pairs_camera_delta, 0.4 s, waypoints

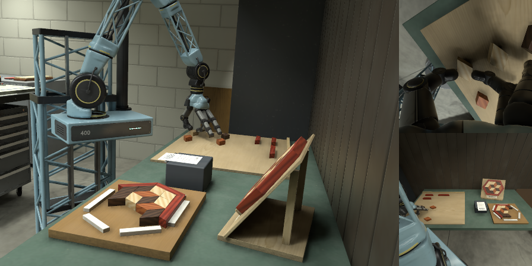R -23 -10 1606, -6 98 21, 75 18 -63, 26, tips 0 -27 158, 30 124 157, 0 22 160, -30 124 158. Base. Camera 361, 6 -98 -21

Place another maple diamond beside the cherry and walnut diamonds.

position x=+0 y=+1 z=+0 rotation rx=+0.1 ry=+0.0 rz=-0.1 grip=-15 thumb thumb_x=+0 thumb_y=+1 thumb_z=-1 index index_x=+0 index_y=-13 index_z=+10 middle middle_x=+0 middle_y=-4 middle_z=-1 ring ring_x=+0 ring_y=-11 ring_z=+9 | base forward=+0 left=+0 turn_left=+0.0
